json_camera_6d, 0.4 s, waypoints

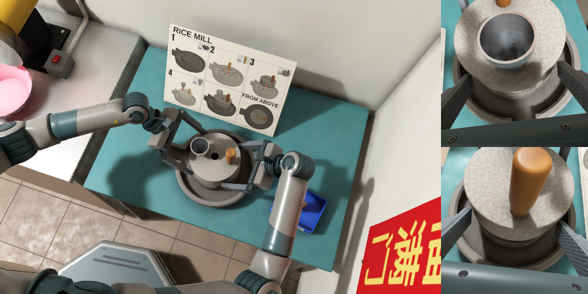R 43 59 1230, -62 3 79, 36 -88 32, 128. L -76 17 1247, 61 48 63, -36 88 -32, 128. Base. Camera 1303, -1 -34 -94
{"right": {"position": [0.043, 0.059, 1.230], "rotation": [-0.701, -0.480, -0.528, 0.360, -0.876, 0.320], "gripper": 0.128}, "left": {"position": [-0.076, 0.017, 1.247], "rotation": [0.711, 0.032, -0.703, -0.358, 0.877, -0.322], "gripper": 0.128}, "base": [0.000, 0.000, 0.000]}

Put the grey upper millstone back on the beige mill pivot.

{"right": {"position": [0.025, 0.063, 1.252], "rotation": [-0.671, -0.468, -0.575, 0.346, -0.884, 0.315], "gripper": 0.128}, "left": {"position": [-0.058, 0.032, 1.261], "rotation": [0.671, 0.005, -0.742, -0.355, 0.880, -0.315], "gripper": 0.128}, "base": [0.000, 0.000, 0.000]}
